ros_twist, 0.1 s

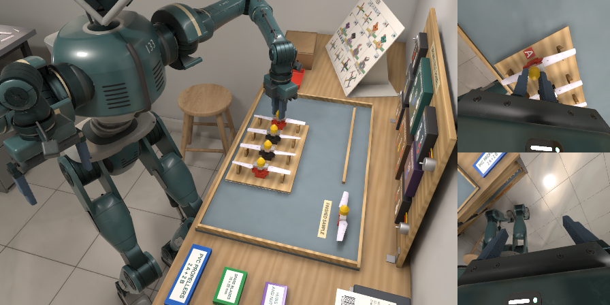R 280 -302 1059, 0 0 -100, 4 -100 0, 110. L 281 395 853, 0 0 -100, 97 -24 0, 22. Base. Camera 910 -468 1589, -54 54 -65, 73 69 -3

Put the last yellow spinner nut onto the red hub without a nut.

right_twist: {linear: {x: 0.000, y: 0.000, z: 0.000}, angular: {x: 0.00, y: 0.00, z: 0.00}}
right_gripper: {position: 0.110}
left_twist: {linear: {x: -0.010, y: 0.002, z: 0.000}, angular: {x: 0.02, y: -0.05, z: -2.07}}
left_gripper: {position: 0.000}
cmd_vel: {linear: {x: 0.000, y: 0.000}, angular: {z: 0.00}}
